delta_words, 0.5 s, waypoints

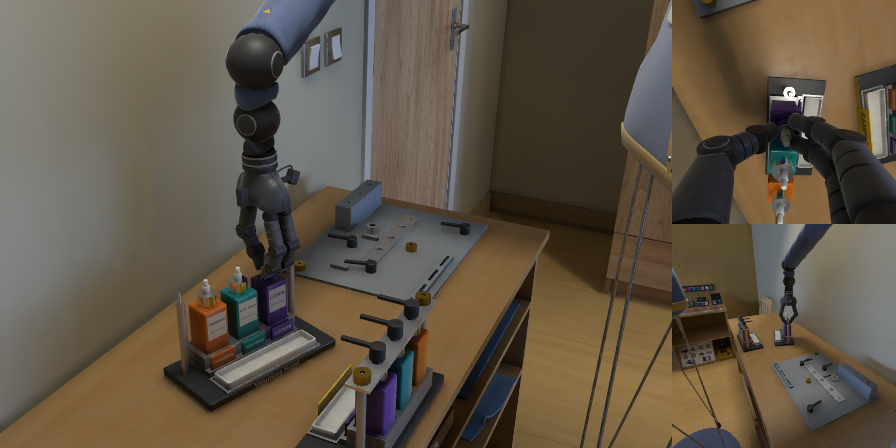R -118 678 1260, 3 100 -3, 69 -4 -72, 12, tips 0 -19 177, 15 15 178, -15 16 178. Base. Camera 841, 0 43 90, 100 -1 0

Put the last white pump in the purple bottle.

R up 1 open 5t500497500i500503500m500503500 B500500500
